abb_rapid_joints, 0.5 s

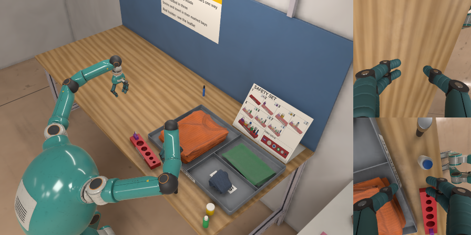R joints 131 80 -80 102 -69 97 67, 504 -236 139, -1 2 -100, -97 24 1, 52, tips 0 -35 145, 12 34 147, -12 34 147. L joints 127 78 -72 72 -80 109 -149, 580 364 181, 0 0 -100, -99 -11 0, 42, tips 0 30 146, 12 -29 147, -12 -29 147. Torso joints 339. Base. Camera -203 -1139 1488, 47 57 -68, 77 -64 -1
T_ROB_R: MoveAbsJ [131.2,79.5,-80.0,102.2,-69.3,96.5,66.8], vmax, fine, tool0;
T_ROB_R: g_MoveTo 52.2;
T_ROB_R: Set_thumb [0.0,-35.4,145.4];
T_ROB_R: Set_index [11.5,34.0,146.7];
T_ROB_R: Set_middle [-11.5,33.9,146.8];
T_ROB_L: MoveAbsJ [126.5,77.8,-71.9,71.7,-79.6,109.0,-149.2], vmax, fine, tool0;
T_ROB_L: g_MoveTo 41.8;
T_ROB_L: Set_thumb [0.0,29.8,145.7];
T_ROB_L: Set_index [11.5,-29.1,146.5];
T_ROB_L: Set_middle [-11.5,-29.1,146.7];
Set_torso [338.6];
Set_base [0.0,0.0,0.0];

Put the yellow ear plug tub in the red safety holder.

T_ROB_R: MoveAbsJ [129.9,90.6,-82.3,98.6,-71.1,98.2,53.5], vmax, fine, tool0;
T_ROB_R: g_MoveTo 53.3;
T_ROB_R: Set_thumb [0.0,-34.9,145.5];
T_ROB_R: Set_index [11.5,34.4,146.8];
T_ROB_R: Set_middle [-11.5,34.9,146.8];
T_ROB_L: MoveAbsJ [126.7,77.8,-71.9,71.6,-79.7,109.1,-149.2], vmax, fine, tool0;
T_ROB_L: g_MoveTo 41.7;
T_ROB_L: Set_thumb [0.0,29.3,145.6];
T_ROB_L: Set_index [11.5,-28.7,146.5];
T_ROB_L: Set_middle [-11.5,-29.3,146.7];
Set_torso [337.8];
Set_base [0.0,0.1,0.0];
